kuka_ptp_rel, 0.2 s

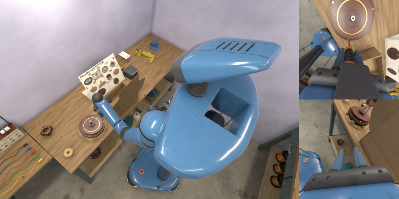R joints 6 -37 114 58 -54 61, 319 -89 128, 55 63 -55, 81 -26 52, 30. L joints -9 23 89 0 -110 66, 562 138 206, 2 0 -100, 84 -55 2, 30. Torso joints 824. Base. Camera -8 502 1380, 25 -51 -83, -80 -58 11

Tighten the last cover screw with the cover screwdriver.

R: PTP_REL {A1 0.06, A2 0.00, A3 0.00, A4 0.02, A5 -0.04, A6 -0.05}
L: PTP_REL {A1 0.13, A2 0.00, A3 -0.09, A4 0.43, A5 -0.02, A6 24.85}
L: GRIP(0.0)
